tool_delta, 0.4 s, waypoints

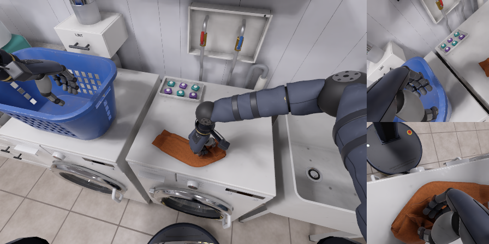R 102 634 332, 51 82 25, -74 57 -36, 26, tips 15 26 124, 21 67 125, 4 68 125, -13 68 121, -27 69 109. L -331 361 355, 0 100 0, -34 0 -94, 32, tips 15 -23 124, 21 -70 125, 4 -70 125, -12 -71 122, -27 -73 109. Base. Head 0 54. Camera 768, 0 81 59, 100 0 0

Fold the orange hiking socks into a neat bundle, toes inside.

R500508481489500500499t500500500i500500500m500501500r500500500l500500500 L500500500500500500501t500500500m500500500l500500500 B500500500
